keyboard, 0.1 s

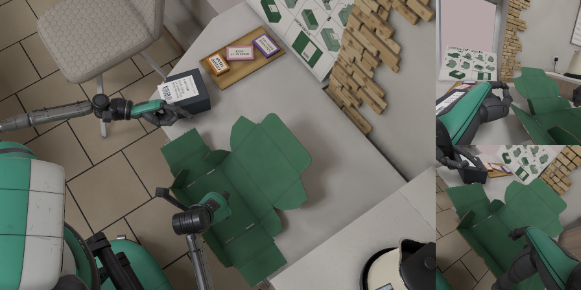R -88 1219 364, -16 98 -7, 62 15 77, 96, tips 15 -13 123, 24 105 124, 6 107 125, -10 41 66, -21 39 60. L -186 1228 628, 66 55 -50, -74 41 -53, 0, tips 32 -78 94, 29 -110 121, 5 -41 64, -10 -37 59, -22 -37 54. Base. Camera 2041, -4 90 42, 100 5 0

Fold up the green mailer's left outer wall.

-
